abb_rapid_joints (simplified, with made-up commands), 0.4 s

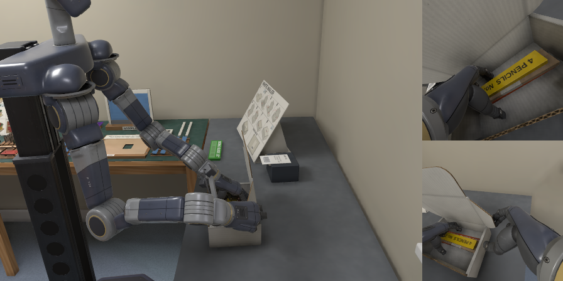R joints 50 22 -18 85 59 -84 -7, 503 -286 144, 5 70 -71, 100 -6 1, 48, tips 15 16 124, 23 80 126, 6 78 125, -10 40 66, -21 39 59. L joints -5 33 -58 71 -6 -69 62, 498 -72 16, 2 0 -100, -100 6 -2, 91, tips 14 7 124, 24 -99 125, 6 -99 125, -10 -40 66, -21 -39 60. Torso joints 601. Base. Camera 370 -1127 749, 6 91 -40, 100 -9 -5
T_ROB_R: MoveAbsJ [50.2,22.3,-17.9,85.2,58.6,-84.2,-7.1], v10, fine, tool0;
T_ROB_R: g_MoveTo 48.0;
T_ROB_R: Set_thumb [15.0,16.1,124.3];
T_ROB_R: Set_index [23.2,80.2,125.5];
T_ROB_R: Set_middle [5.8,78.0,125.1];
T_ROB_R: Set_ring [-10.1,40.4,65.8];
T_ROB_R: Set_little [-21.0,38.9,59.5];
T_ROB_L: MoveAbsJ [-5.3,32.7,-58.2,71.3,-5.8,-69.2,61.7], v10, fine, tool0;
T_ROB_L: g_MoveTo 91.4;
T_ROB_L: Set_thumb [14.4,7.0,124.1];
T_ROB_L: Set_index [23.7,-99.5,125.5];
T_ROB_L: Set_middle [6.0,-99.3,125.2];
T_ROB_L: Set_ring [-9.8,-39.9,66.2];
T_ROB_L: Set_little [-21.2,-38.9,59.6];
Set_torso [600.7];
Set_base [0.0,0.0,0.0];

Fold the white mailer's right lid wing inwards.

T_ROB_R: MoveAbsJ [47.8,6.8,-19.4,103.3,46.5,-75.2,6.2], v200, fine, tool0;
T_ROB_R: g_MoveTo 46.0;
T_ROB_R: Set_thumb [15.1,16.0,124.3];
T_ROB_R: Set_index [24.2,76.7,125.5];
T_ROB_R: Set_middle [5.9,77.7,125.0];
T_ROB_R: Set_ring [-10.1,40.5,66.6];
T_ROB_R: Set_little [-20.6,38.9,59.5];
T_ROB_L: MoveAbsJ [-5.3,32.3,-58.4,70.1,-5.7,-68.1,61.8], v20, fine, tool0;
T_ROB_L: g_MoveTo 75.2;
T_ROB_L: Set_thumb [15.1,-0.3,126.0];
T_ROB_L: Set_index [23.6,-96.6,126.4];
T_ROB_L: Set_middle [6.1,-96.1,125.6];
T_ROB_L: Set_ring [-9.8,-39.9,61.7];
T_ROB_L: Set_little [-20.2,-38.9,55.7];
Set_base [0.2,0.1,0.0];
